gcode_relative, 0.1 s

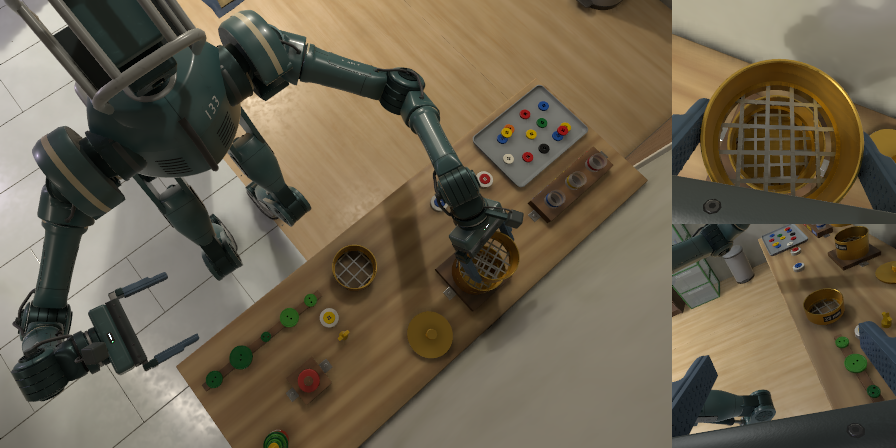R 392 -209 271, 11 93 -36, 98 -15 -9, 110. L 681 332 147, 67 9 -73, 15 -99 1, 104. Base. Camera 620 -41 1047, -21 18 -96, 63 77 0

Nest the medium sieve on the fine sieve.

T2 G91 G1 X2.6 Y-1.3 Z-5.7 A0.0 B0.0 C0.0 S90.0
